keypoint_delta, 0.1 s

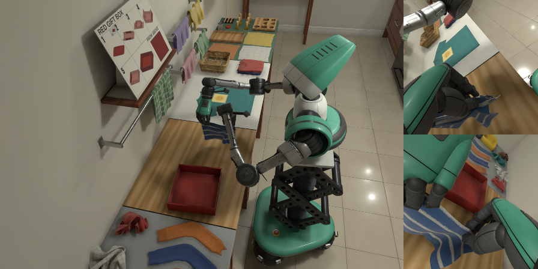R -29 1099 1268, 0 100 0, -30 0 -95, 0, tips 16 36 124, 21 51 126, 5 48 126, -12 47 121, -28 49 110. L 100 1096 1226, 0 100 0, -26 -1 -96, 0, tips 15 -39 125, 22 -52 126, 3 -50 127, -13 -47 122, -28 -49 109. Base. Camera 1303, -4 68 73, 100 6 0

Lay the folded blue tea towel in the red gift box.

R497500493503500506500501497t505543475i497475487m500486492r500500500l500500500 L497501494502500501502500501t507455473i497526486m503516491r500500500l500500500 B508542510
